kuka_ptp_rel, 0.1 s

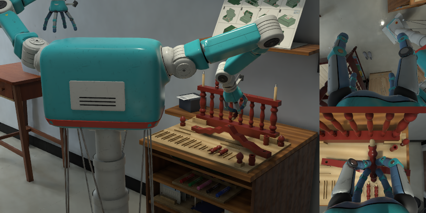R joints 25 114 -60 141 36 -53 -118, 308 -507 178, 44 -31 -84, -90 -23 -38, 19, tips 0 -14 121, 17 0 121, 0 19 122, -15 0 122. L joints 105 70 -65 87 -67 115 -44, 439 312 505, 0 0 -100, 0 -100 0, 126, tips 0 73 123, 73 0 123, 0 -73 123, -73 0 123. Torso joints 498. Base. Camera -1501 -368 746, 95 11 -30, 11 -99 -1

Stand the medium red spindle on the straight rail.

R: PTP_REL {A1 0.47, A2 -1.37, A3 0.96, A4 -0.39, A5 -3.36, A6 -2.62, A7 1.47}
R: GRIP(3.9)
